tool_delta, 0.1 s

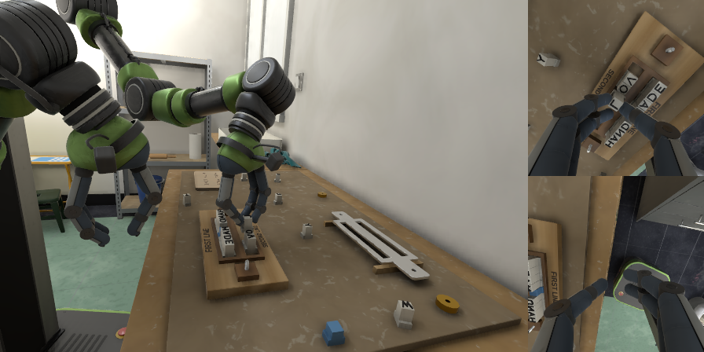R -191 181 335, 0 100 0, -86 1 -51, 21, tips 0 -20 145, 12 18 147, -12 19 147. L -22 201 451, 9 99 4, -71 10 -70, 7, tips 0 12 145, 12 -14 147, -12 -10 146. Base. Camera 1080, 2 27 96, 100 -7 0

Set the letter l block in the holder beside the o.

R500500500500500500499t500500500i500500500m500500500 L500500506500500500493t500497499i500506498m500499500 B500500500
